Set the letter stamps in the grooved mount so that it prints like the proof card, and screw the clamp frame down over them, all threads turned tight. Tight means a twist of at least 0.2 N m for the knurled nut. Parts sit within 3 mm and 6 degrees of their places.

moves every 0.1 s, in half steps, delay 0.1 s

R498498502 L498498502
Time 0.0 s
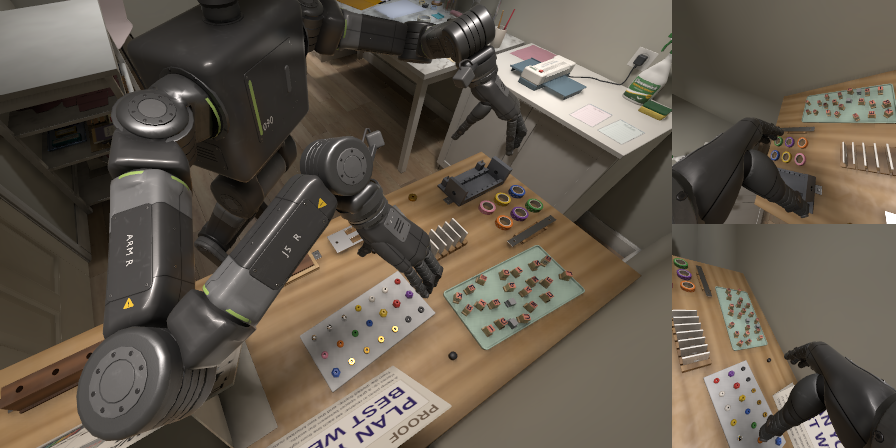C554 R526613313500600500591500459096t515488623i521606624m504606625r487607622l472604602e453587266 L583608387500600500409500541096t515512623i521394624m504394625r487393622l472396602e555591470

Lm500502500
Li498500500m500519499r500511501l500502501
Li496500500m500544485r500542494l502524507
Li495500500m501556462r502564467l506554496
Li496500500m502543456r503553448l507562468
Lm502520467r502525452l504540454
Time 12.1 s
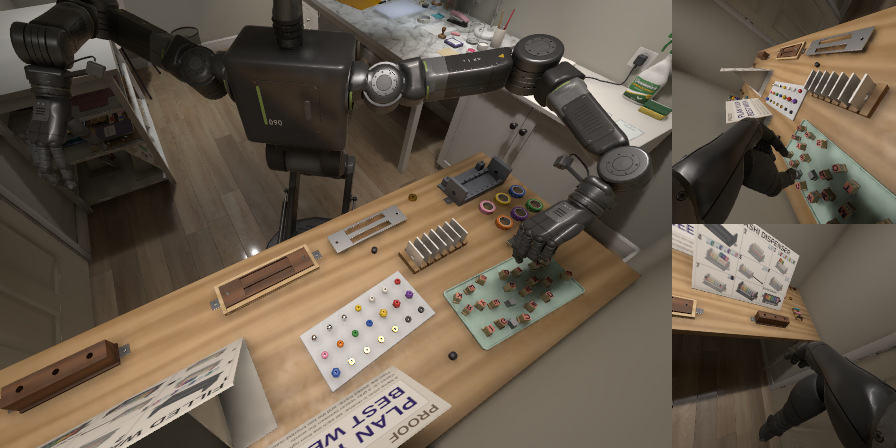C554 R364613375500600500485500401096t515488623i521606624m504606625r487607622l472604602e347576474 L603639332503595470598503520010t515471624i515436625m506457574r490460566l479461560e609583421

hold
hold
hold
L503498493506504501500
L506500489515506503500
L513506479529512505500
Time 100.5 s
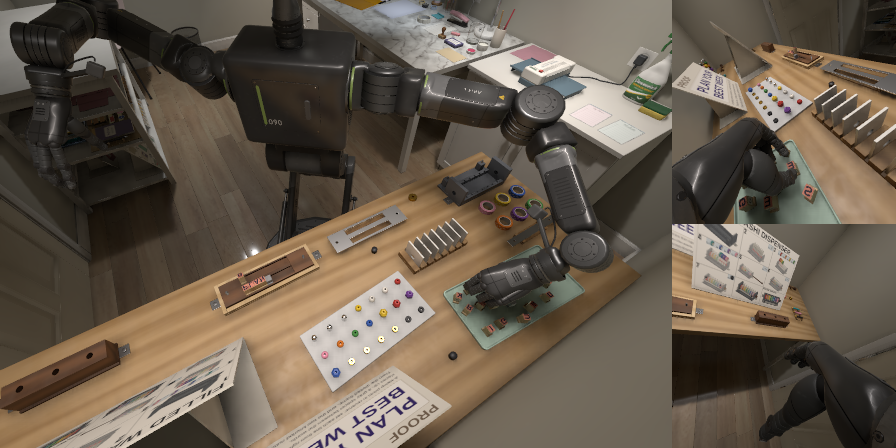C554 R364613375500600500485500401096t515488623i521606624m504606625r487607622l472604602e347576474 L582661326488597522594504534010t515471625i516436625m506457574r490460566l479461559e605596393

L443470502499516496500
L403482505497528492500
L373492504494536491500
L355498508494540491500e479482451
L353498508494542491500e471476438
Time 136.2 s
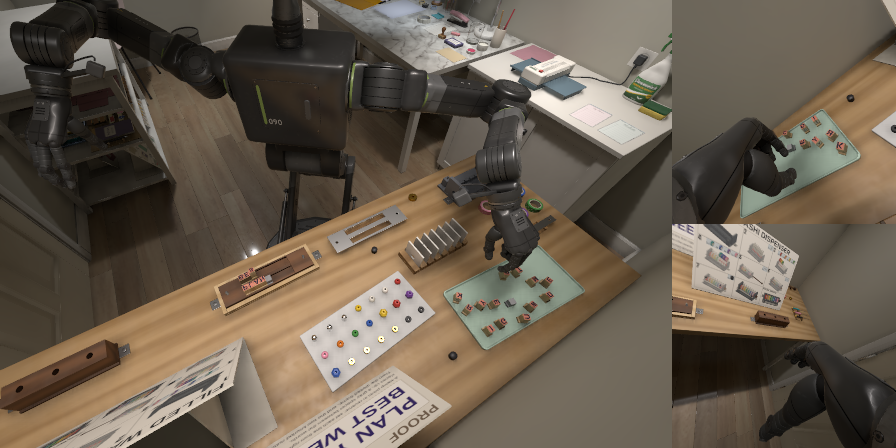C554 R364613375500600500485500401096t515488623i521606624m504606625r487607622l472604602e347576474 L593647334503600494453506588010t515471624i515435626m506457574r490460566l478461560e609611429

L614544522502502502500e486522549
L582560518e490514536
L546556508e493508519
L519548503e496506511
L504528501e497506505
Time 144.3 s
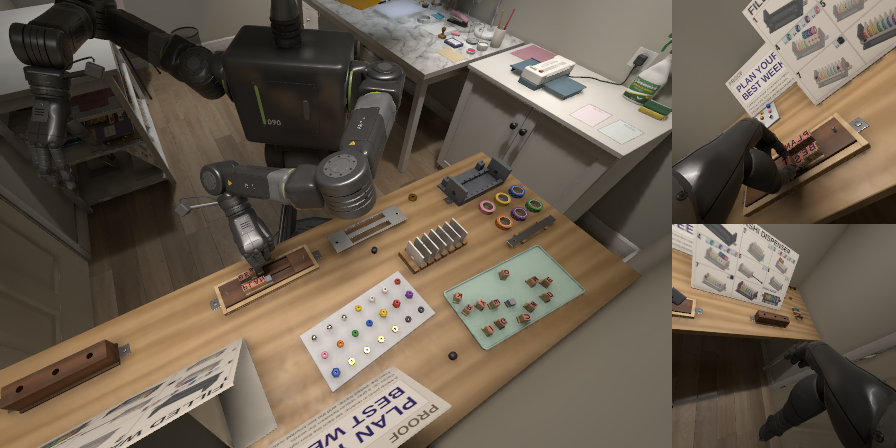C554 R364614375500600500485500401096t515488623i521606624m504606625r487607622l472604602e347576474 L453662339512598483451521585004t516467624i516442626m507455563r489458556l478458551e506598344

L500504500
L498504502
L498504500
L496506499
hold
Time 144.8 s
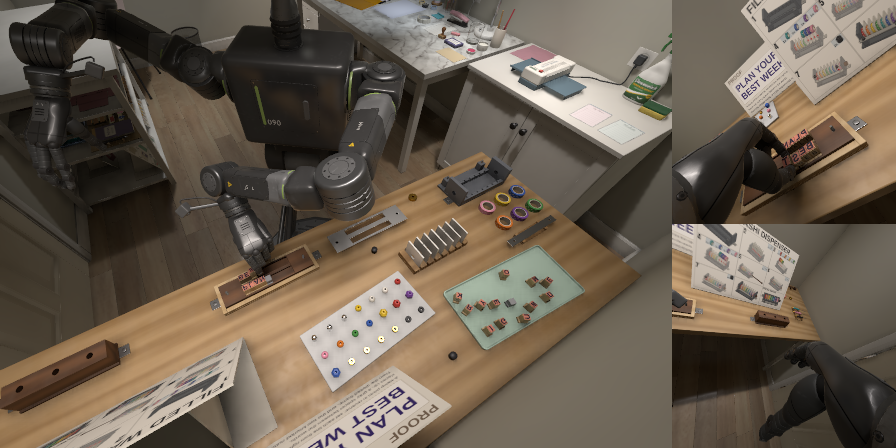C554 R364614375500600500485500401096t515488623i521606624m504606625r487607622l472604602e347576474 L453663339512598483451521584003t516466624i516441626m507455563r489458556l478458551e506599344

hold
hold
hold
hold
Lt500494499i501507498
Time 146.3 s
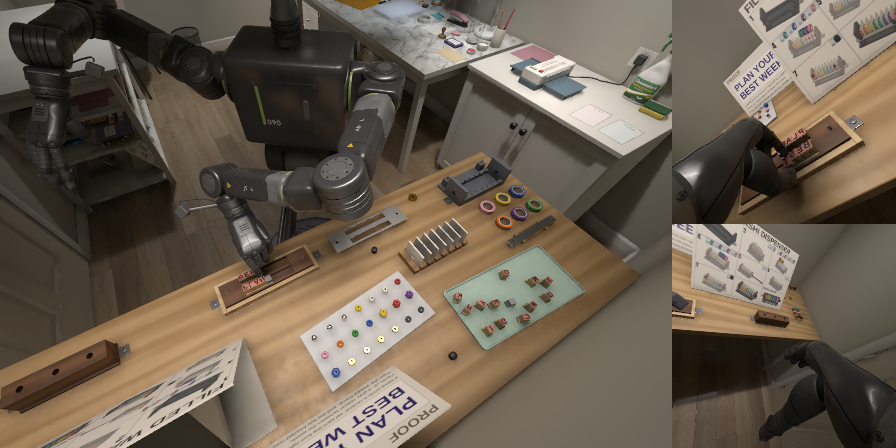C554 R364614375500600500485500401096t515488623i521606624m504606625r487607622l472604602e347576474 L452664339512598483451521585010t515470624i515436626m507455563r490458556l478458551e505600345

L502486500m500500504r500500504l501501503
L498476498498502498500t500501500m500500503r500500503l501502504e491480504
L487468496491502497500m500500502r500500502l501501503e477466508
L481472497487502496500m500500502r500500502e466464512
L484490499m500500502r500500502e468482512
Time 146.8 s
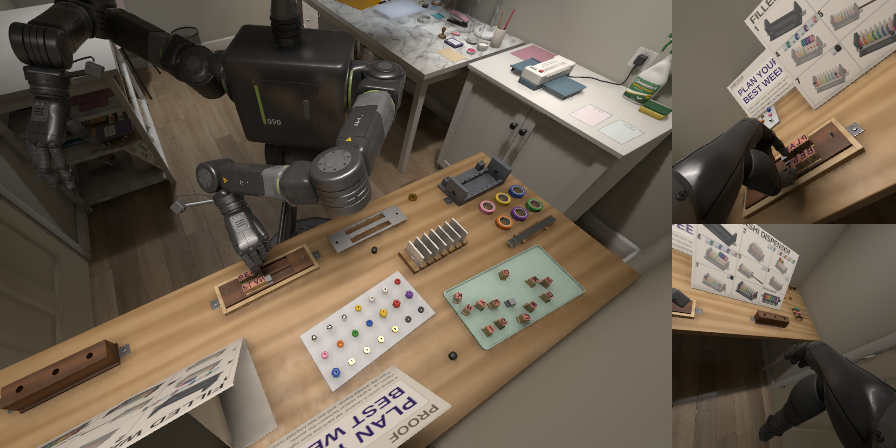C554 R364614375500600500484500401096t515488623i521606624m504606625r487607622l472604602e347576474 L451659338513597480452524584010t515471624i515435625m507458570r490459563l479461558e504596345

L491504497494500499500m500500502r500500502l500500501
Lm499500502
hold
Lm500499502
hold
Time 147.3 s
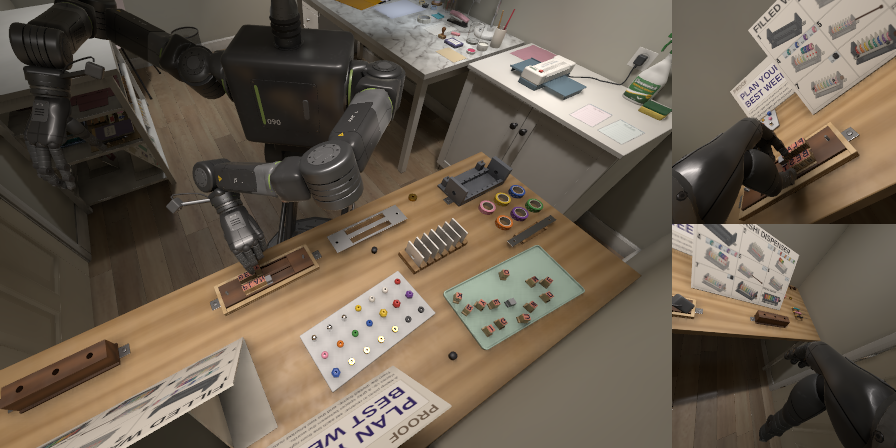C554 R364614375500600500485500401096t515488623i521606624m504606625r487607622l472604602e347576474 L449659338514596476452528583010t515471624i515435625m506458573r490459565l479461559e500594346

Lm500499501
L500488500
L502474500
L516454497502504502500e523464494
L536442496509510504500e552460487
L575446489518524507500e617466473
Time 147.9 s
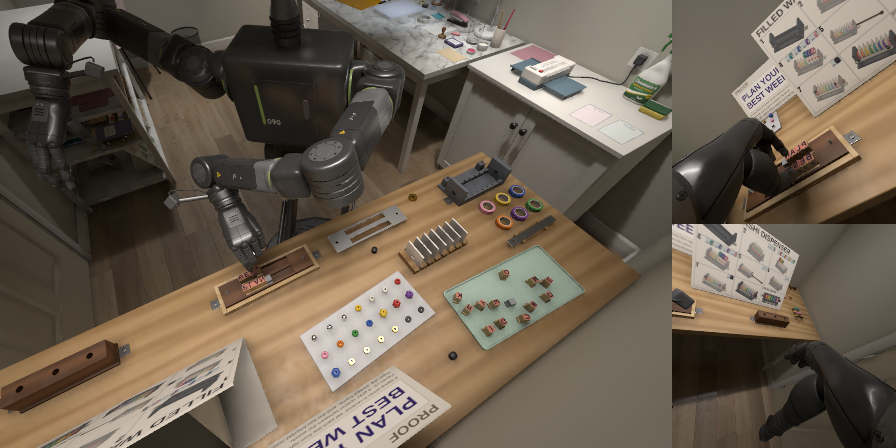C554 R363614375500600500485500401096t515488623i521606624m504606625r487607622l472604602e347576474 L449656338514596476452528583010t515471624i515435625m506457574r490459565l479461559e501592346

L613462482526536510500e680480472
L640480477528544511500e718482490
L646490478530546509500e731484518
L644496478527548505500e724494549
L642498479525548504500e717502579
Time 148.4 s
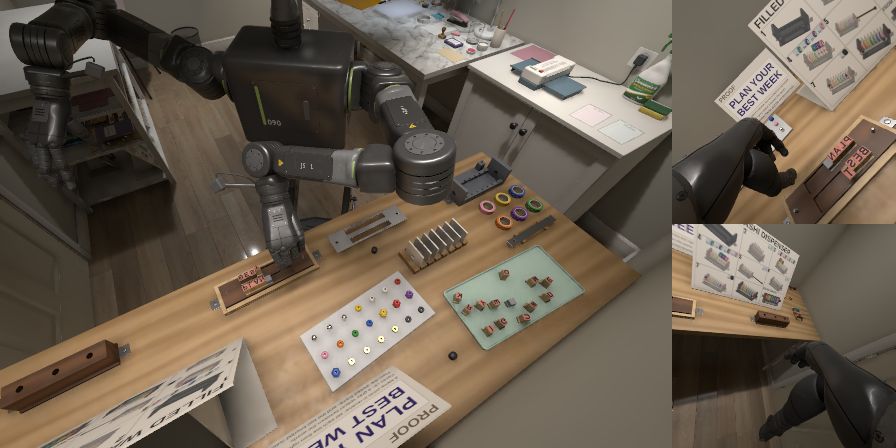C554 R364614375500600500485500401096t515488623i521606624m504606625r487607622l472604602e347576474 L474647334502600493478508597011t515471624i515435625m506457574r490459565l479461559e542585343

L642500479523548502500e703508604
L643498481520546498500
L645500480516548497500
L643498481514548498500
L642500479510548498500
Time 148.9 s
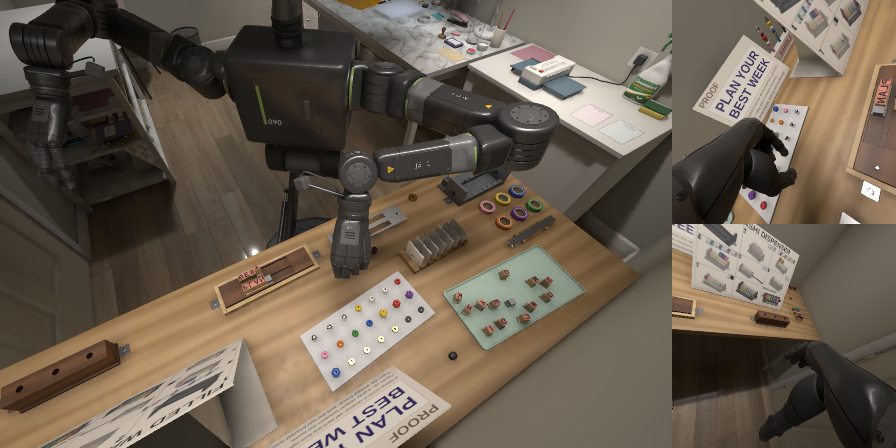C554 R364614375500600500485500401096t515488623i521606624m504606625r487607622l472604602e347576474 L507647331502599510516490598011t515471624i515435625m506457574r490459565l479461559e588588367

L640500479508548497500
L641500481504548497500
L641500481502548498500
L641500483500548500500
L641500481498550500500
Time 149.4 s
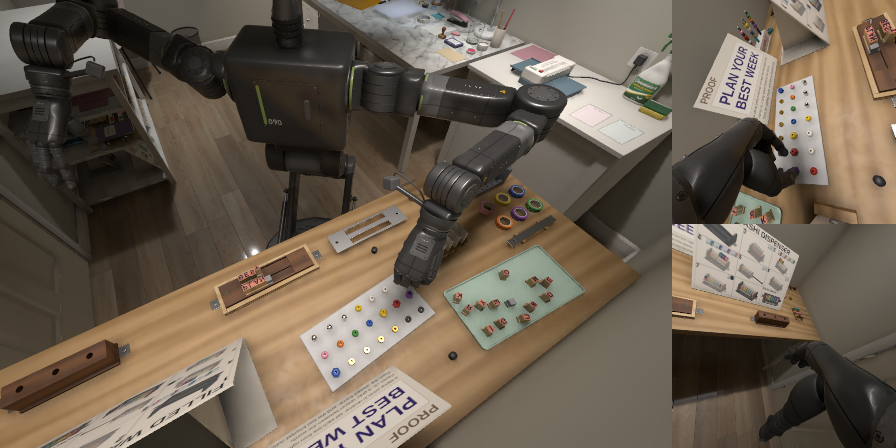C554 R364613375500600500485500401096t515488623i521606624m504606625r487607622l472604602e347576474 L538647327508599514549484586011t515471624i515435625m506457574r490459565l479461559e606595395

L641500483494550503500
L641500483493550505500
L643500483492548510500
L641504483492548512500
L635518482492546514500
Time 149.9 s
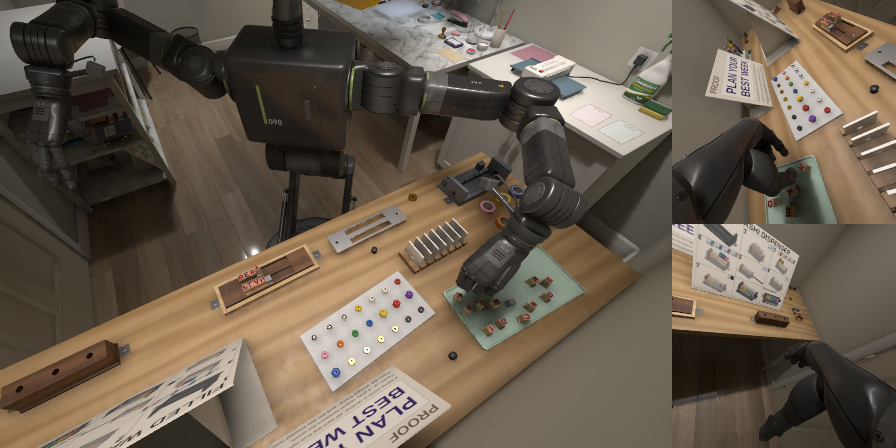C554 R364613375500600500485500401096t515488623i521606624m504606625r487607622l472604602e347576474 L575647322508599506581490558011t515471624i515435625m506457574r490459565l479461559e609597406

L629536483492546514500
L603554486494536513500e482496436
L573566489496526509500e479500439
L539558491497514505500
L518546497
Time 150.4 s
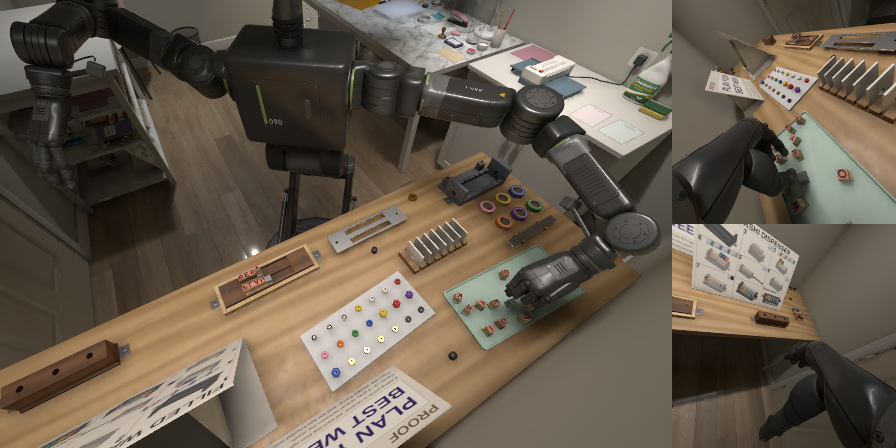C554 R364613375500600500485500401096t515488623i521606624m504606625r487607622l472604602e347576474 L602657319497600500595503530011t515471624i515435625m506457574r490459565l479461559e606597394

L504524499
hold
hold
hold
hold
hold
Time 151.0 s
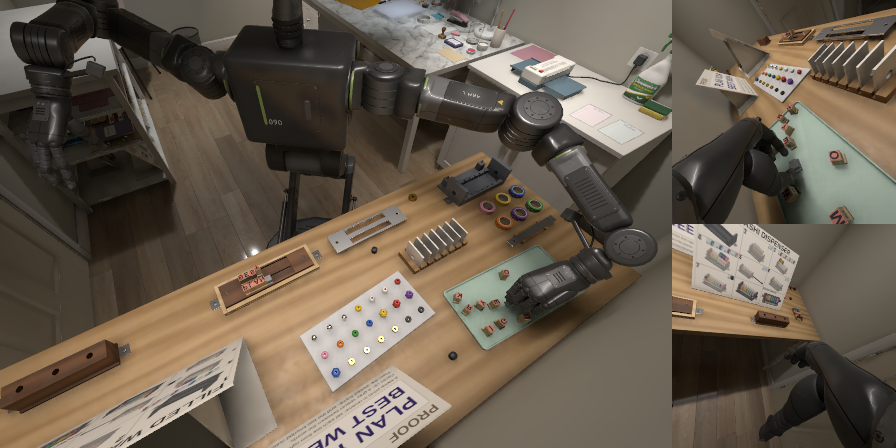C554 R364613375500600500485500401096t515488623i521606624m504606625r487607622l472604602e347576474 L604663319496600499596504527011t515471624i515435625m506457574r490459565l479461559e604598391

L498500498
L495500497
hold
L495498497
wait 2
L500500500
L500510500
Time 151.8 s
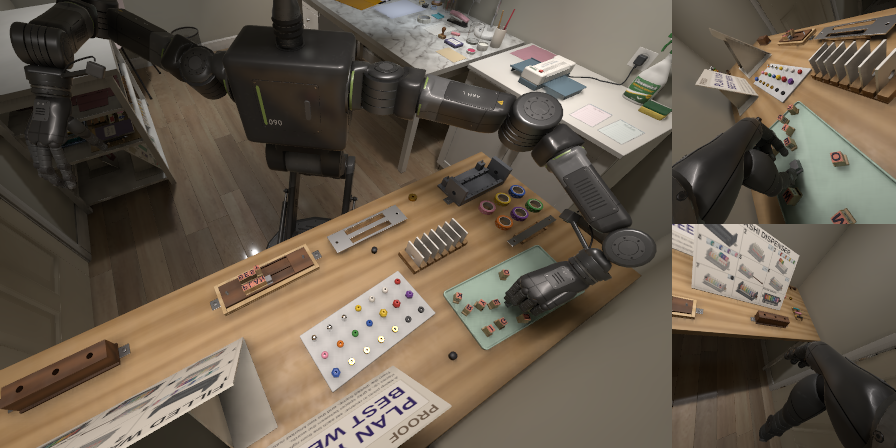C554 R364613375500600500485500401096t515488623i521606624m504606625r487607622l472604602e347576474 L604663319496600499596504527011t515471624i515435625m506457574r490459565l479461559e604598391

L500522502
L500526500
L500520500
L500510500
hold
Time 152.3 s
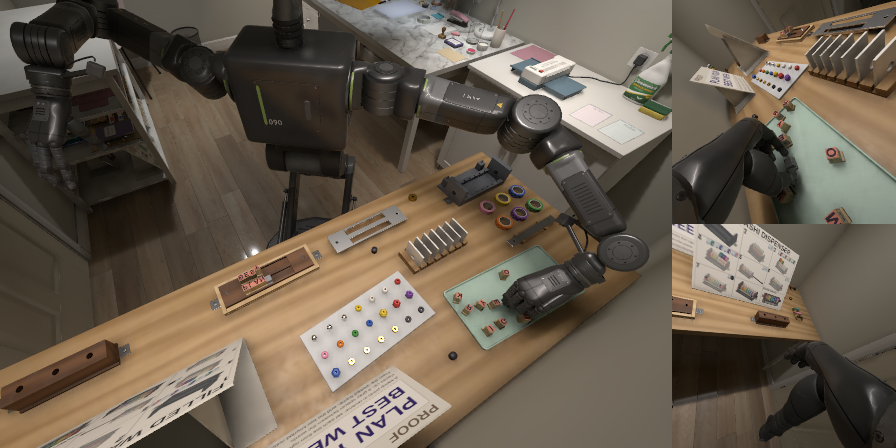C554 R364613375500600500485500401096t515488623i521606624m504606625r487607622l472604602e347576474 L604667319496600499596504527011t515471624i515435625m506457574r490459565l479461559e604599390

hold
L498500498
hold
Lt500496500i500504500
hold
Lt500496500i500504500
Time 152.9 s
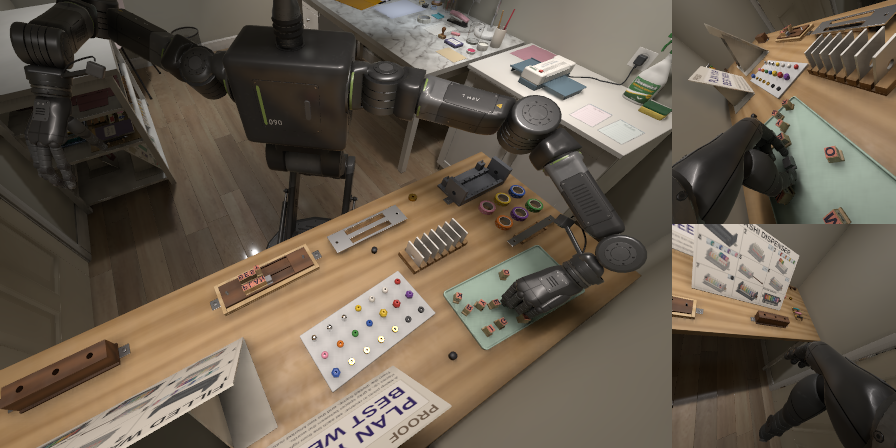C554 R364613375500600500485500401096t515488623i521606624m504606625r487607622l472604602e347576474 L604668319496600499596504527010t515471624i515436625m506457574r490459565l479461559e604600390

Lt500496500i501505500
Lt500496500
Lt500499500i500501500
Lt500495498i500505498m500500499
Lt501491497i501509497m500500497r500500497l501499498
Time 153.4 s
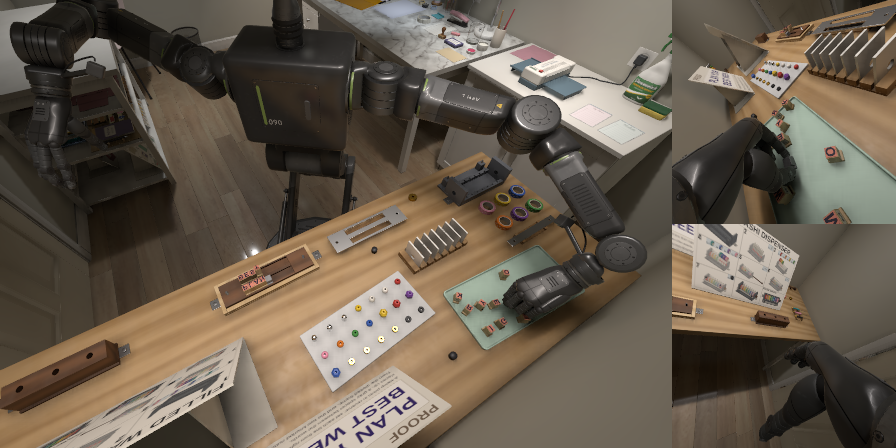C554 R364613375500600500485500401096t515488623i521606624m504606625r487607622l472604602e347576474 L604668319496600499596504527004t515467625i516440626m506457574r490459565l479461559e604600390

Lt501489496i502511496
Lm500500497l501499497
L500490500t501489497m500500497r500500497l501500497
L500478500m500500497
L496456499500498500500m500500497r500500497l500500498
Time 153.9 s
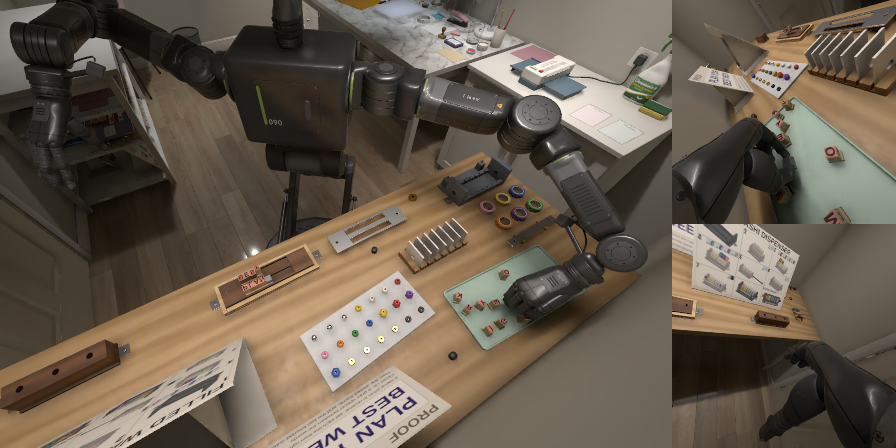C554 R364613375500600500485500401096t515488623i521606624m504606625r487607622l472604602e347576474 L604667319496600499596504527003t515466624i516441625m506456570r490459562l479460556e604600390

L490434500500496498500m500500497r500499497l500500498
L470418501501490496500
L438420507504480489500m500500497r500499497l500499498
L404432511507468484500
L377454516509460482500m500500497r500499498l500499498
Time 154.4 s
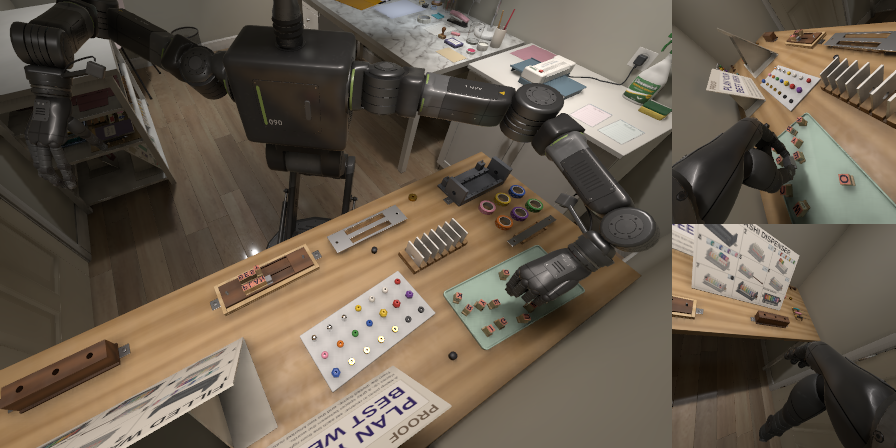C554 R364613375500600500485500401096t515488623i521606624m504606625r487607622l472604602e347576474 L599653320500600500594501533003t515466624i516441625m506456566r490458558l479460553e607597398

L365474516509454484500
L356490516510452486500
L358498515510450488500m500499499r500499499l500499499
L356500516509452492500
L359500517507450495500
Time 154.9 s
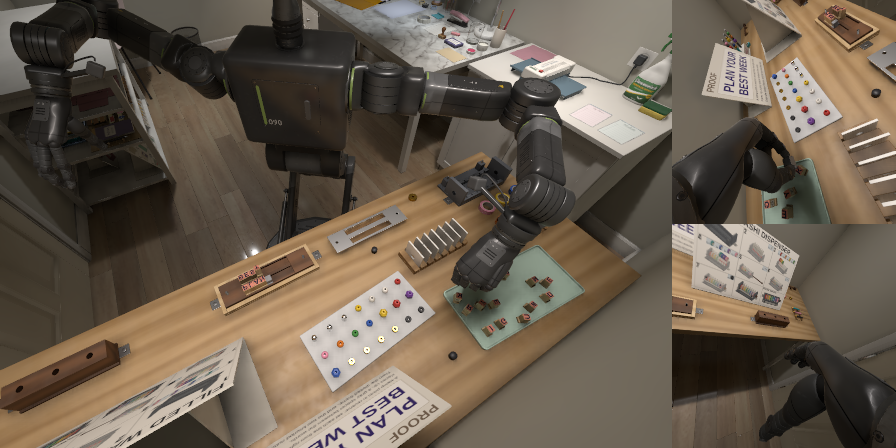C554 R364613375500600500485500401096t515488623i521606624m504606625r487607622l472604602e347576474 L566647324512599511573484567003t515466624i516441625m506456563r490457556l478459551e609597405

Re500500500 L361500517504450497500e482480444
L363500518502450500500
L363498516500450502500
L363500518498450502500
L363500518494450503500e436470390
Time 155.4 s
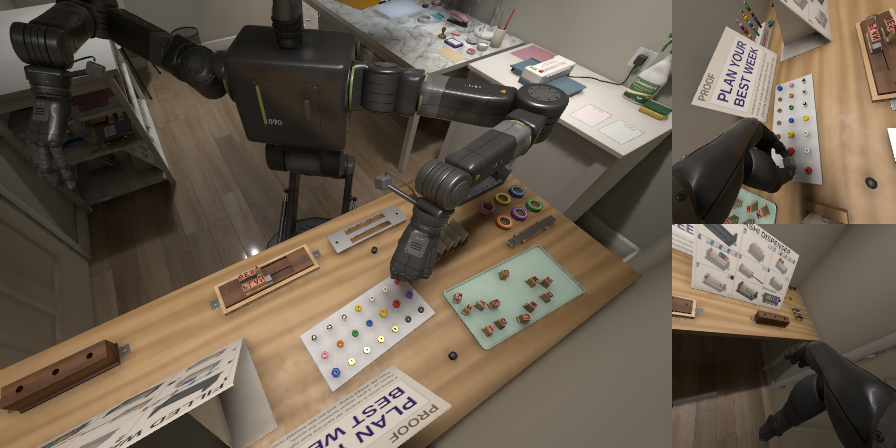C554 R364613375500600500485500401096t515488623i521606624m504606625r487607622l472604602e347576474 L536647329509598517544481588003t515466624i516441625m507455563r490457556l478458551e604593391

L363500520491452504500e414464381
L363498520489452504500
L363498520486450502500
L363498520482450501500
L362500523480450500500e311480387
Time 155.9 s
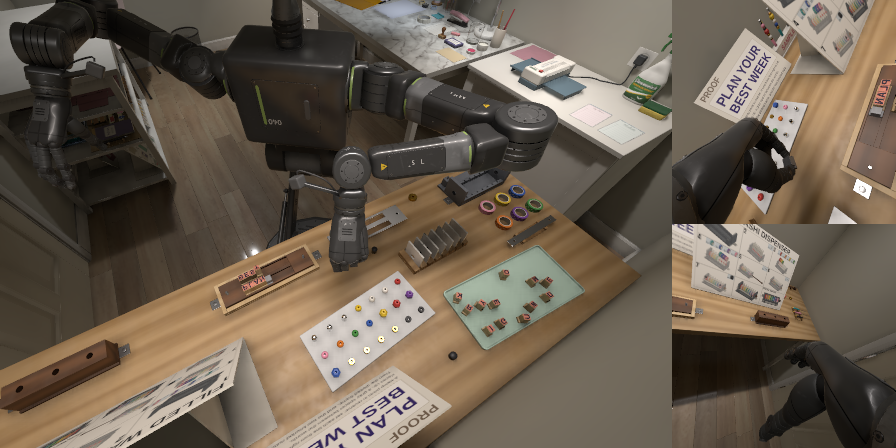C554 R364614375500600500485500401096t515488623i521606624m504606625r487607622l472604602e347576474 L500647334501599510503490599003t515466624i516441625m506455563r490457556l478458551e582586362

L360500523475452498500e286484408
L362502525475452496500e270470440
L364506524472452493500e259472472
L376514522472456491500e274474506
L404532519476466492500t502489497e328514513
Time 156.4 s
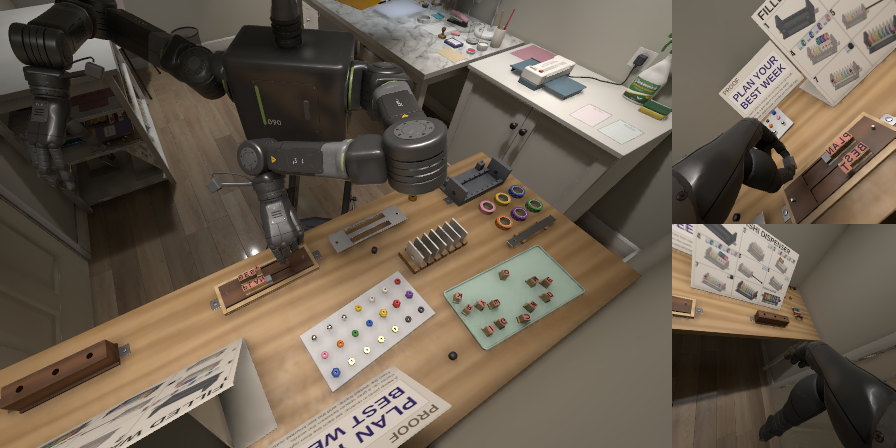C554 R363614375500600500485500401096t515488623i521606624m504606625r487607622l472604602e347576474 L467648338505599490464511593003t515466624i516441625m507455563r490457556l478458551e532580343

L437544513485478495500e390554510
L472544505493490497500e447566501
L492534501e483550497
hold
L502506500
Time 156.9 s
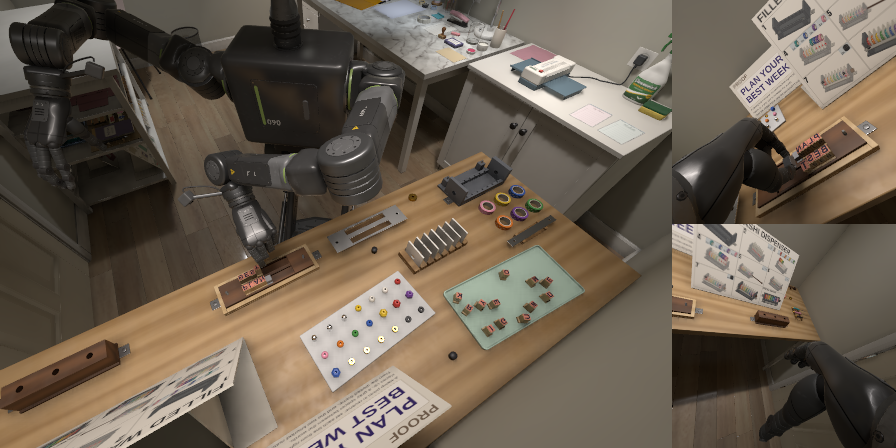C554 R364614375500600500485500401096t515488623i521606624m504606625r487607622l472604602e347576474 L456657340511598482453521586003t516466624i516441625m507455563r490457556l478458551e508588344

hold
hold
hold
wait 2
L504500501
hold
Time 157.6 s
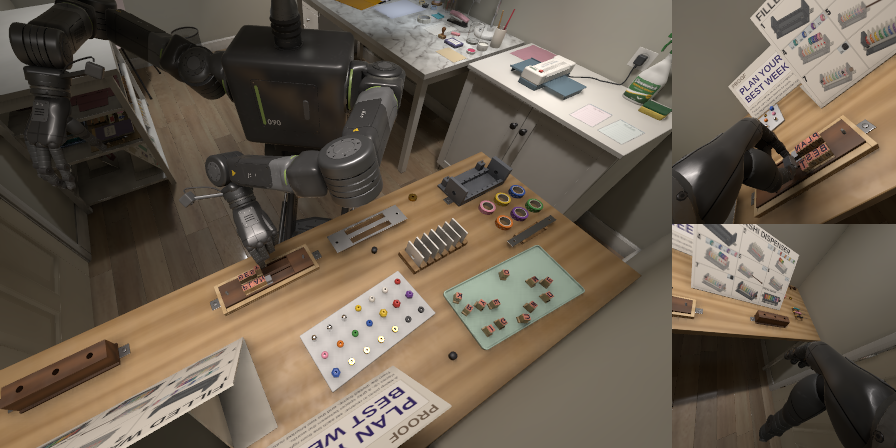C554 R364614375500600500485500401096t515488623i521606624m504606625r487607622l472604602e347576474 L456657340511598482453521586003t516466624i516441625m507455563r490457556l478458551e508589344

hold
L504498499
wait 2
L502506500500498502500
L502518500498496502500e498524498
L502526500e498536498
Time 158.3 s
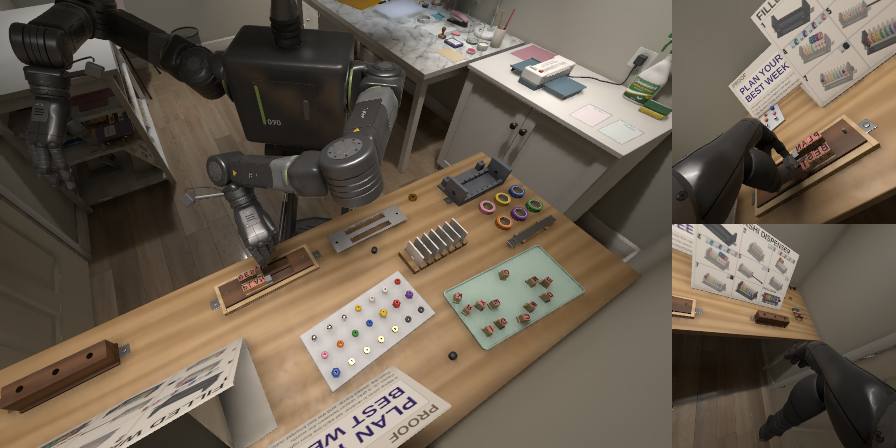C554 R364614375500600500485500401096t515488623i521606624m504606625r487607622l472604602e347576474 L456657340511598482453521586003t516466624i516441625m506455563r490457556l478458551e508590344

L502524500e502538498
L502518500500500502500e500532500
L502514500e502532500
L500510500e500526500
L500508500
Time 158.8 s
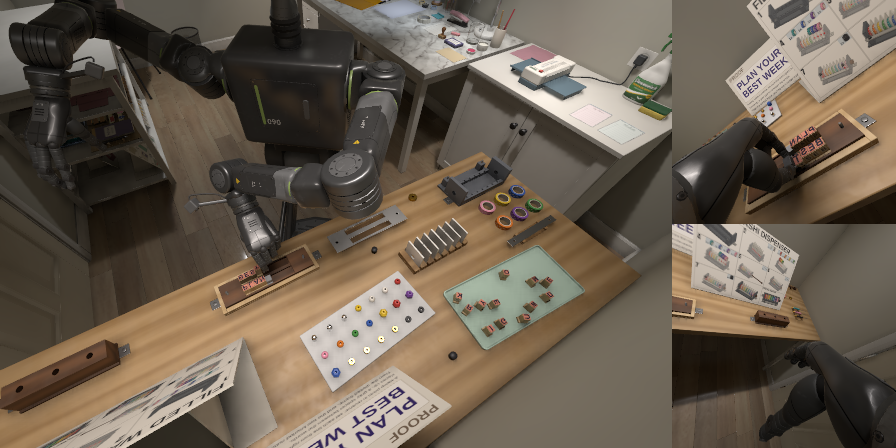C554 R364614375500600500485500401096t515488623i521606624m504606625r487607622l472604602e347576474 L456663340510598482451521585003t516466624i516441625m507455563r490457556l478458551e509598344

L500504500
L500502502
L498504502
L496504501
L498504498
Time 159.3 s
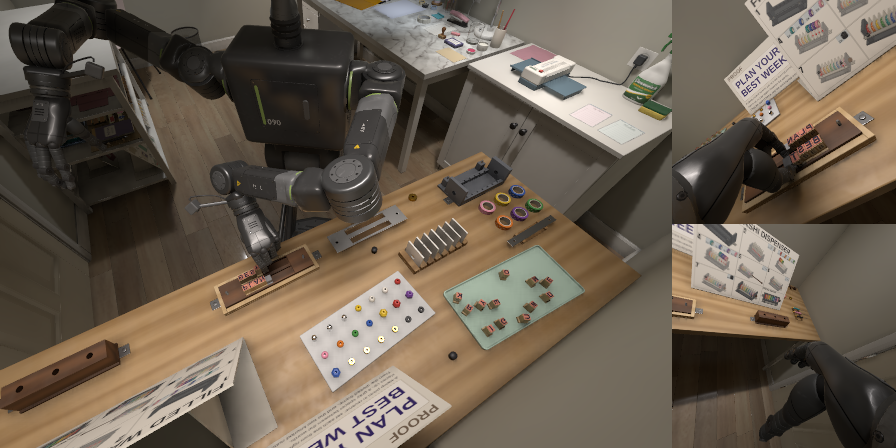C554 R364614375500600500485500401096t515488623i521606624m504606625r487607622l472604602e347576474 L456664340510598482451521585003t516466624i516441625m507455563r490457556l478458551e509600344

hold
hold
L500502500
hold
hold
L504498501
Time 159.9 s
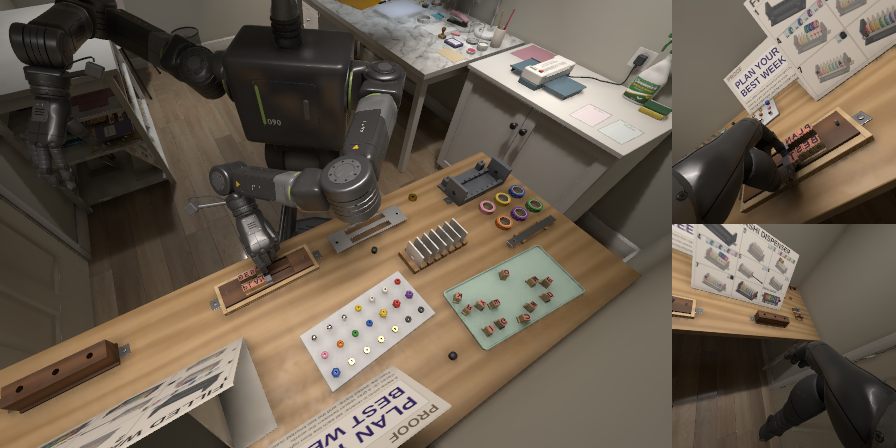C554 R364614375500600500485500401096t515488623i521606624m504606625r487607622l472604602e347576474 L455665340510598482451521585002t515464624i516439625m507455563r490457556l478458551e508600344

L507494503500500500500
L506488501498498500500e496484501
L506484499498496498500e490476502
L504486499498496498500e492480501
Le496492501
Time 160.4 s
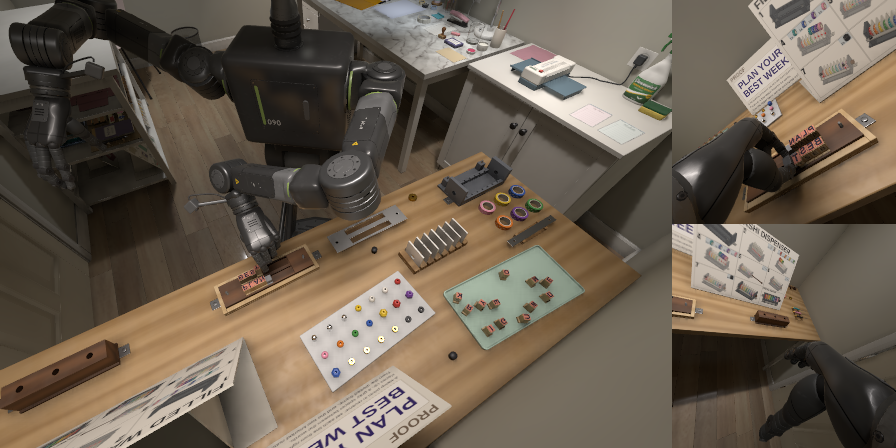C554 R364614375500600500485500401096t515488623i521606624m504606625r487607622l472604602e347576474 L456662340510598481450522584002t516465624i516440625m506455563r490457556l478458551e508598344

hold
hold
L502504500502504502500
L500508498504506501500e506514499
L500510498504506501500e508522499
L500508500e506522499
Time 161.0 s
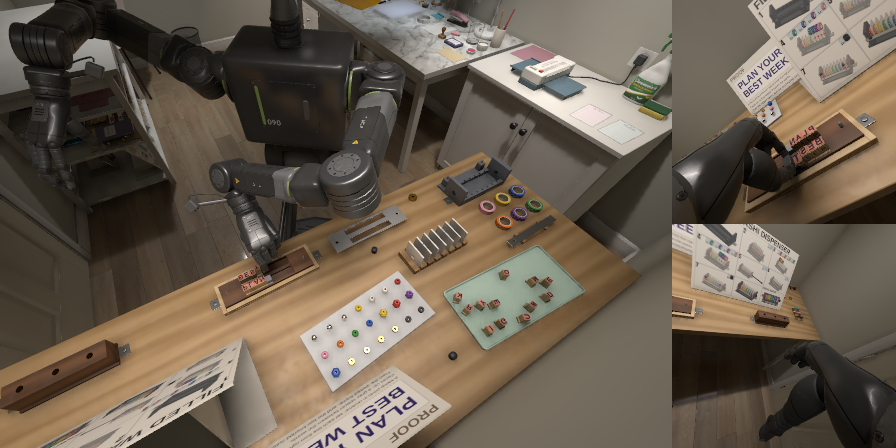C554 R363614375500600500485500401096t515488623i521606624m504606625r487607622l472604602e347576474 L456663340510598482451521585002t516465624i516440625m506455563r490457556l478458551e508598344

L500506502
L498504502
L498504500
L496504499
hold
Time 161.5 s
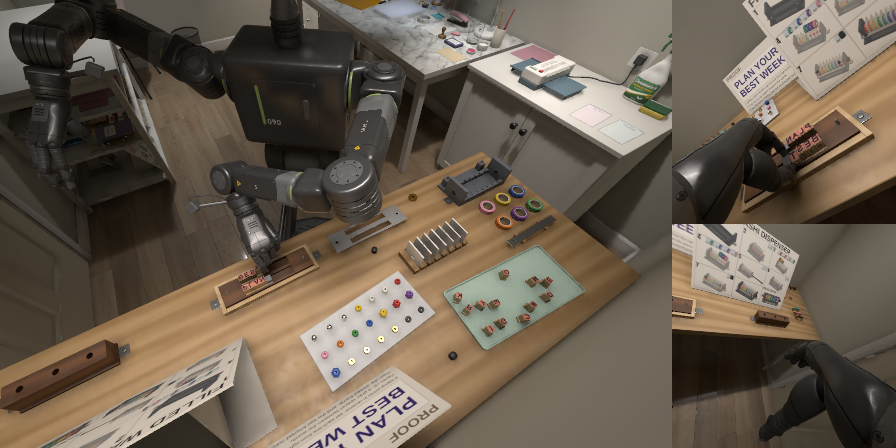C554 R364614375500600500485500401096t515488623i521606624m504606625r487607622l472604602e347576474 L456664340510598482452520585002t516465624i516440625m507455563r490457556l478458551e509601344

hold
hold
L502500502
L505496503t503492497
L505490503500498500500e496490501
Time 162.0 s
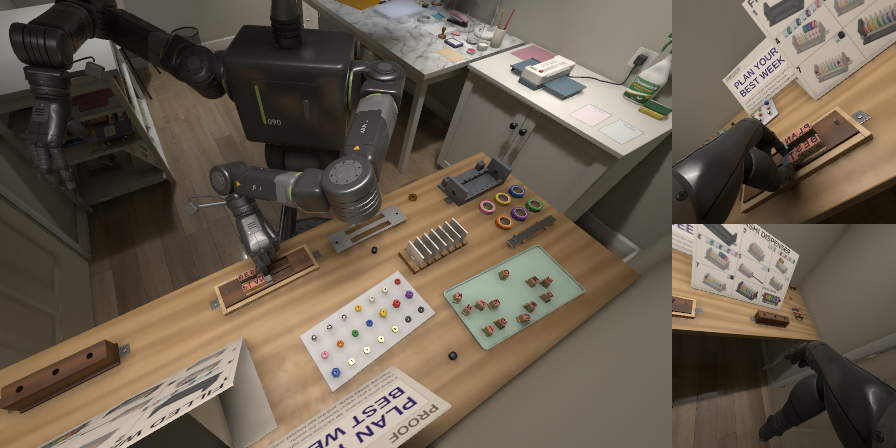C554 R364614375500600500485500401096t515488623i521606624m504606625r487607622l472604602e347576474 L455664340510598482452520585002t515464624i516439625m506455563r490457556l478458551e509601344

L504484501498498500500e494480501
L504486499498498500500e494482501
hold
hold
hold
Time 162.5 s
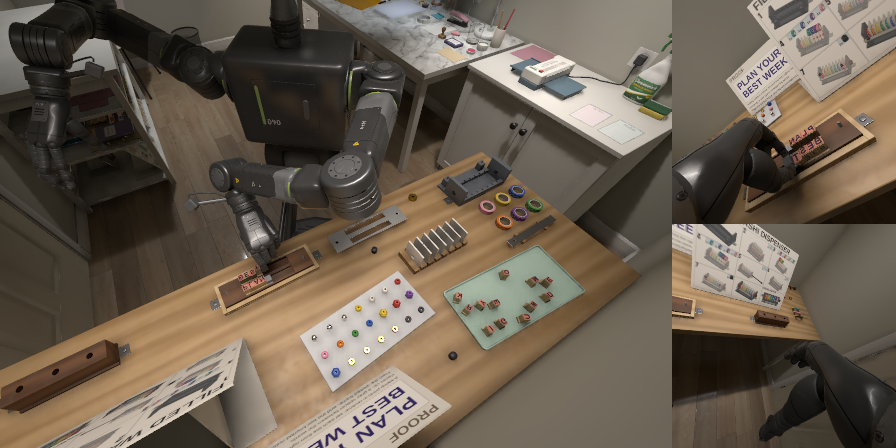C554 R363614375500600500484500401096t515488623i521606624m504606625r487607622l472604602e347576474 L456662341510598482451521585003t517465624i516440625m506455563r490457556l478458551e508598344

L504502497500508498500e502506500
L504508497499514496500e504508499
L504510497t500490497i502512496
L502508500
L500504502500502500500
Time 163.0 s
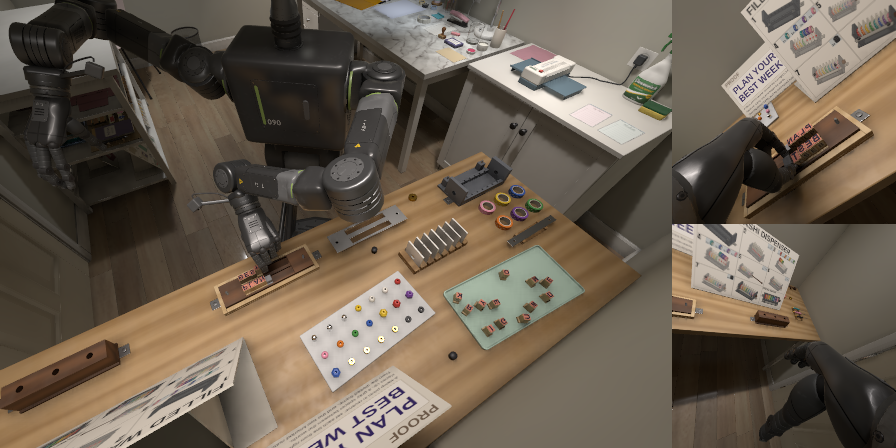C554 R364614375500600500485500401096t515488623i521606624m504606625r487607622l472604602e347576474 L456664340510598481457522587003t517465624i516440625m506455563r490457556l478458551e509599343

L498504502e498514500
L498502500
L498504498
L498504498
hold
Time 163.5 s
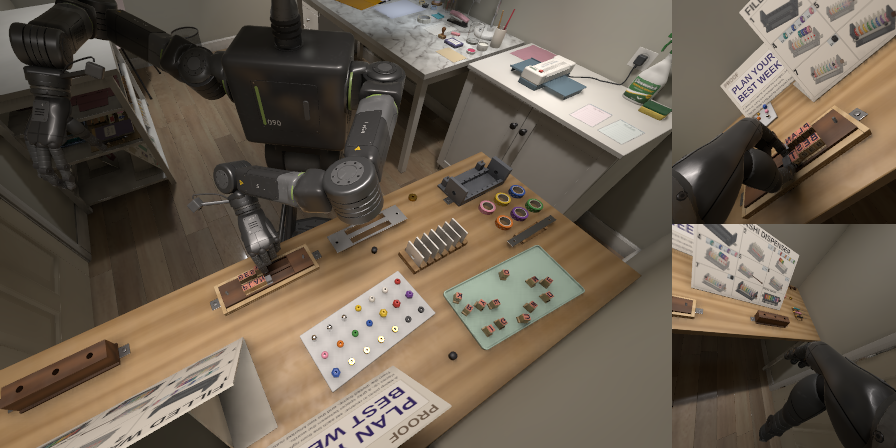C554 R364614375500600500485500401096t515488623i521606624m504606625r487607622l472604602e347576474 L456664340510598481457522588002t515465624i516440625m506455563r490457556l478458551e509601343

hold
L502500502
L505496503
L507490503
L506484501
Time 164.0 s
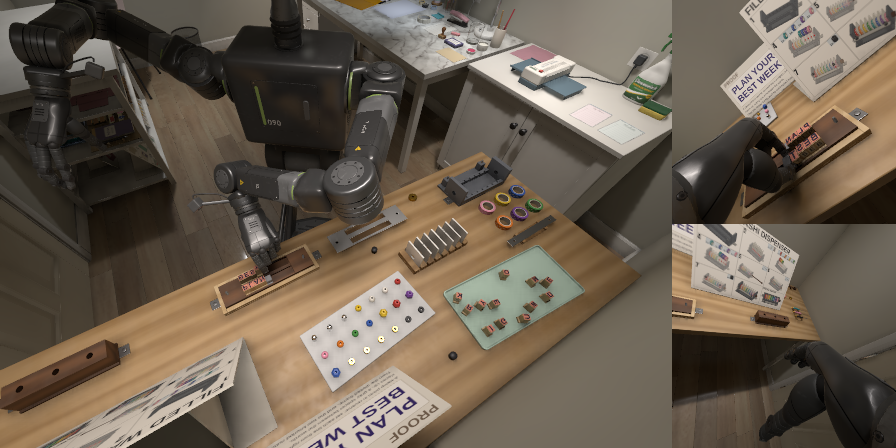C554 R364614375500600500485500401096t515488623i521606624m504606625r487607622l472604602e347576474 L456664341510598481457522588003t516465624i516440625m506455563r490457556l478458551e509601343

L506484499
hold
L504498499
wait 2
L502504500498490502500e485492505
L504510501496484503500e477488506
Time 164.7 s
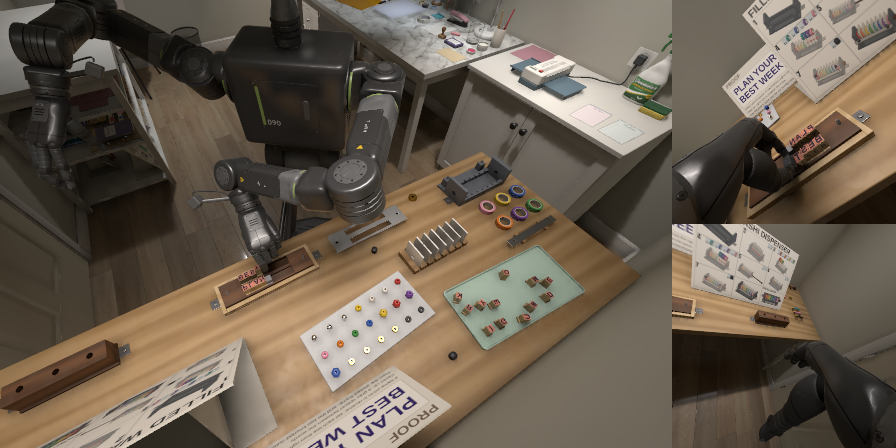C554 R364614375500600500485500401096t515488623i521606624m504606625r487607622l472604602e347576474 L457662341510598481457522588003t516465624i516440625m506455563r490457556l478458551e510600343

L502510502496486503500e479490506
L500508502
L500504500
L498504500
L498502498
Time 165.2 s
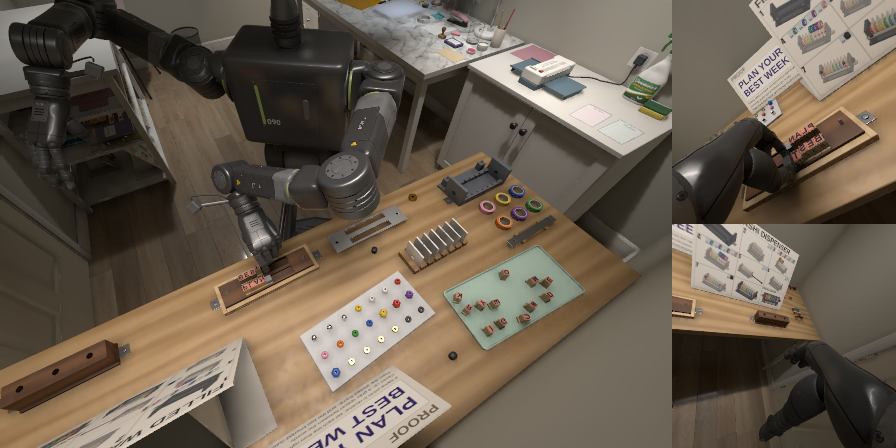C554 R363614375500600500485500401096t515488623i521606624m504606625r487607622l472604602e347576474 L457664341510597480450523584003t516465624i516440625m506455563r490457556l478458551e507598344

L496504499
L495504497t503491497
L493504497
hold
hold
